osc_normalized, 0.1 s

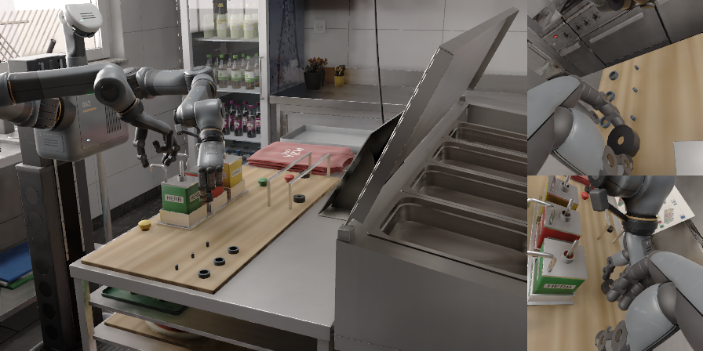R 528 -280 233, -2 -2 -100, 58 81 -3, 36, tips 17 21 124, 26 73 125, 6 73 125, -13 40 66. L 618 -188 126, 0 1 -100, -50 87 1, 18, tips 16 -22 123, 26 -70 125, 6 -44 64, -13 -42 57. Base. Camera 1389 -1451 649, -41 86 -31, 90 43 -2

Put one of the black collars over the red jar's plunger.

[0.000, 0.000, 0.000, 0.000, 0.000, 0.000, 0.24, 0.000, 0.000, 0.000, 0.000, 0.000, 0.000, 0.000, 0.000, 0.000, 0.000, 0.000, 0.000, -0.011, 0.020, 0.075, 0.000, -0.004, 0.113, 0.92, 0.000, 0.000, 0.000, 0.000, 0.000, 0.000, 0.000, 0.000, 0.000, 0.000, 0.000, 0.000, 0.000, 0.000, 0.000]
